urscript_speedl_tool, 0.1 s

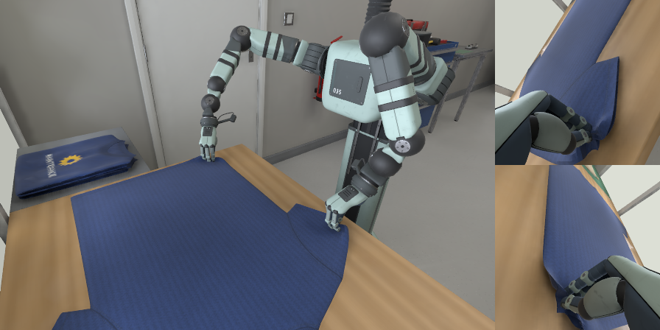R -130 503 866, 0 100 -2, -8 -2 -100, 0, tips 13 30 105, 18 42 106, 5 42 106, -11 38 102. L 228 504 531, -2 100 -1, 95 2 32, 0, tips 11 -33 104, 18 -40 105, 3 -40 105, -10 -38 103. Base. Camera 517, 0 52 85, 100 0 0

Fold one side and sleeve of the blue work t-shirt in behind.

speedl(in_tool([0.002, 0.003, -0.027, 0.05, 0.05, 0.01]), a=5) # right
rq_move(253) # right
set_thumb([0.000, 0.000, 0.000]) # right
set_index([0.000, 0.000, 0.000]) # right
set_middle([0.000, 0.000, 0.000]) # right
set_ring([0.000, 0.000, 0.000]) # right
speedl(in_tool([0.008, 0.000, -0.025, 0.00, 0.00, 0.00]), a=5) # left
rq_move(255) # left
set_thumb([0.000, 0.000, 0.000]) # left
set_index([0.000, 0.000, 0.000]) # left
set_middle([0.000, 0.000, 0.000]) # left
set_ring([0.000, 0.000, 0.000]) # left
set_base([0.000, 0.000, 0.00])
